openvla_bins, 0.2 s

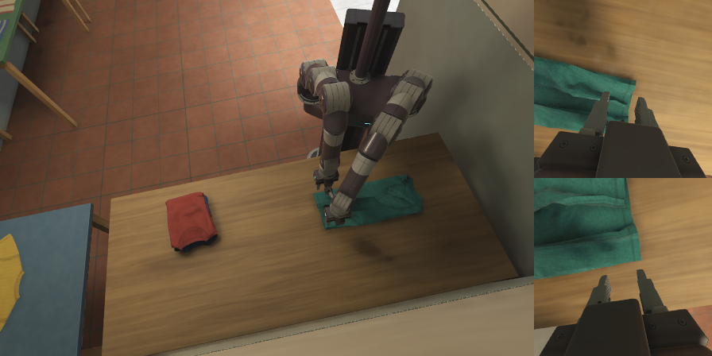R 254 31 1278, 7 43 90, -98 19 -1, 45. L 280 177 1196, 7 44 90, -98 19 -2, 43. Base. Camera 2073, -7 -43 -90

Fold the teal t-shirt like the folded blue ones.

124 139 141 128 128 128 114 128 135 146 128 127 126 118 128 128 128
